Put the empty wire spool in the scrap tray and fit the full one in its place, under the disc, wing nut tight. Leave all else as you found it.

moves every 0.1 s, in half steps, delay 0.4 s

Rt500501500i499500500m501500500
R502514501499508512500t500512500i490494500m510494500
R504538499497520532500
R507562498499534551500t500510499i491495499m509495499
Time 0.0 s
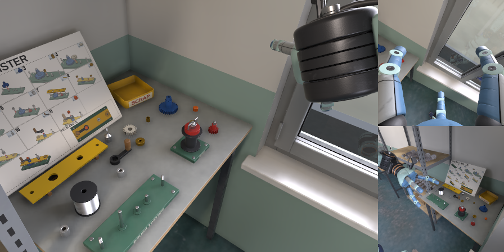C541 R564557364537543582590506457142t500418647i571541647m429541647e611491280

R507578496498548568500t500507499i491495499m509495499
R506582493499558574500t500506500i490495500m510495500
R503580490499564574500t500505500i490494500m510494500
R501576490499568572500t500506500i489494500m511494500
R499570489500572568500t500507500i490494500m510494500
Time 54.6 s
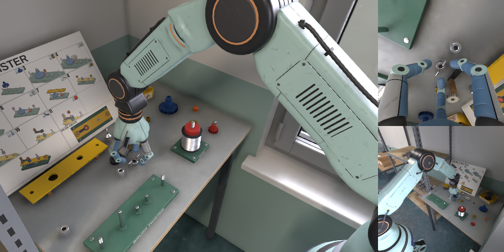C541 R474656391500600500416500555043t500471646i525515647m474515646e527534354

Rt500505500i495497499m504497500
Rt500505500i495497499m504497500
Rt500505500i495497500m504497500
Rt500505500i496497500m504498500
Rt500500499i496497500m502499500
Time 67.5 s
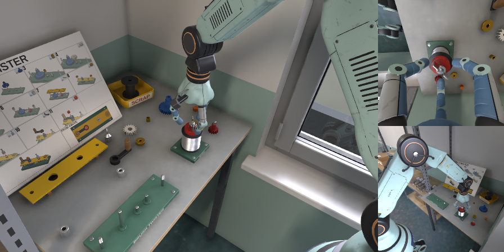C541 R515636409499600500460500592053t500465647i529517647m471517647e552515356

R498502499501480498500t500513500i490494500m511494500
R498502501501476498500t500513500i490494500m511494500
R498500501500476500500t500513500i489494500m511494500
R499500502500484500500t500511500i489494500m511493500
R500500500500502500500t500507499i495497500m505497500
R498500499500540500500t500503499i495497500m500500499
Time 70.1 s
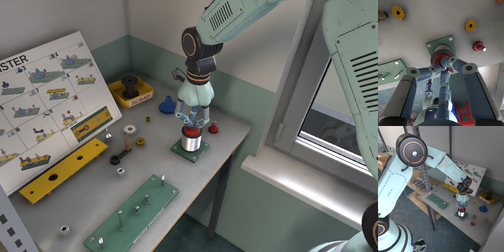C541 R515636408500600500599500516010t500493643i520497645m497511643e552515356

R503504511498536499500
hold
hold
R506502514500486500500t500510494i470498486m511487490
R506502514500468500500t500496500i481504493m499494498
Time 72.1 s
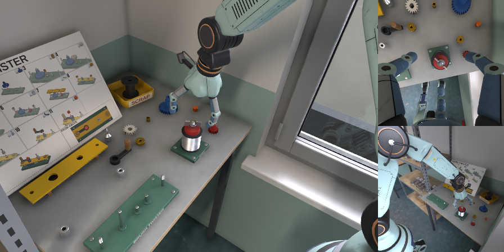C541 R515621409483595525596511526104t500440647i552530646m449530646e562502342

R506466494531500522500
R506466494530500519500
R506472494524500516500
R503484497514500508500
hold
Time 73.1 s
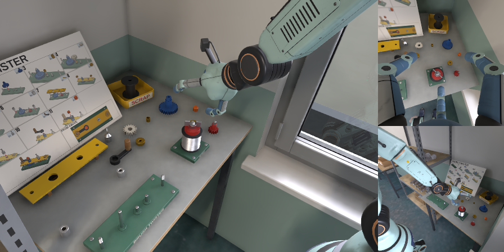C541 R516607408459569559591524534104t500440647i552530646m449530646e572494328

R499502502
hold
hold
hold
hold
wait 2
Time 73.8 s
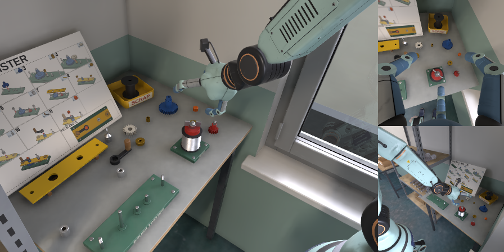C541 R516607408459569559591524534104t500440647i552530646m449530646e572494328

hold
hold
hold
hold
hold
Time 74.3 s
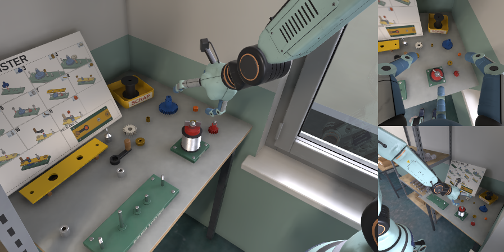C541 R516607408459569559591524534104t500440647i552530646m449530646e572494328

hold
hold
hold
hold
hold
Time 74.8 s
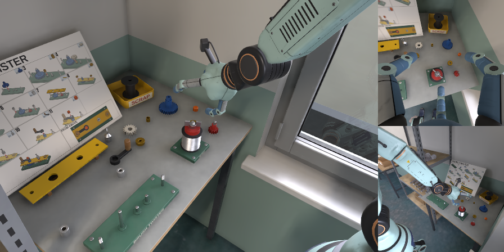C541 R516607408459569559591524534104t500440647i552530646m449530646e572494328

done
